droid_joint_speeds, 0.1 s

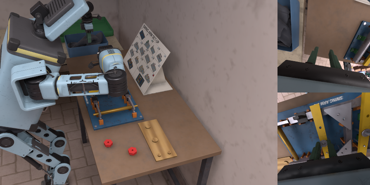R joints 121 23 -94 114 -88 87 -90, 412 -52 103, 0 -1 -100, 0 100 -1, 23. L joints 112 78 -69 122 98 -104 45, 395 385 182, 0 0 -100, 1 -100 0, 36. Torso joints 398. Base. Camera 133 -1350 1036, 27 76 -60, 95 -32 2

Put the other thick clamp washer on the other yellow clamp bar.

[-0.03, 0.00, -0.03, 0.00, -0.05, -0.03, 0.00, 1.00, 0.00, 0.00, 0.00, 0.00, 0.00, 0.00, 0.00, 0.68, 0.000, 0.000, 0.000, 0.00]
